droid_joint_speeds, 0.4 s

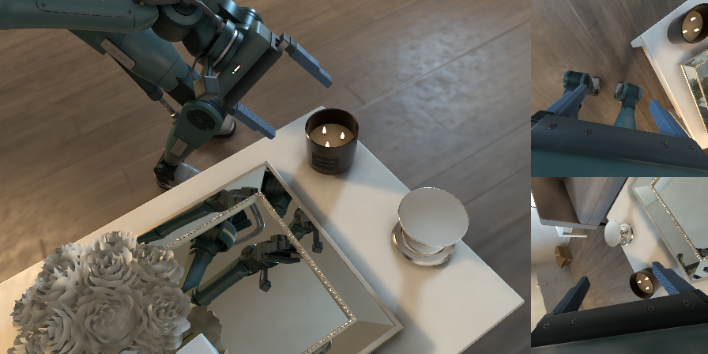R joints 7 73 -47 114 5 -37 -36, 439 -363 707, 72 0 -70, -65 -35 -67, 110. L joints 58 7 -89 108 59 -97 99, 284 -53 747, 0 0 -100, 0 -100 0, 110. Torso joints 319. Camera 559 -784 1161, -23 52 -82, 96 26 -10

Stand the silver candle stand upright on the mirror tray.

[0.21, -0.31, -0.08, -0.55, -0.83, 0.36, -0.66, 0.00, 0.00, 0.00, 0.00, 0.00, 0.00, 0.00, 0.00, 0.00, 0.000]
